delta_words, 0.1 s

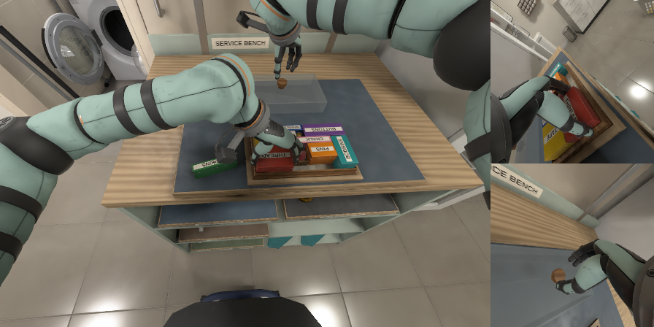R 110 291 493, 0 100 0, 67 0 74, 42, tips 13 12 105, 17 67 105, 3 67 105. L 68 339 232, 0 100 5, -100 0 -7, 75, tips 13 3 104, 18 -85 105, 4 -85 105. Base. Head -3 39. Camera 402, 1 84 55, 100 -2 0

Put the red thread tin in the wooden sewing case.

R right 0 open 1t500500500i500500500m500500500 L left 1 down 1 tipaway 0 open 3t500501500i500498500m500498500 B500500500
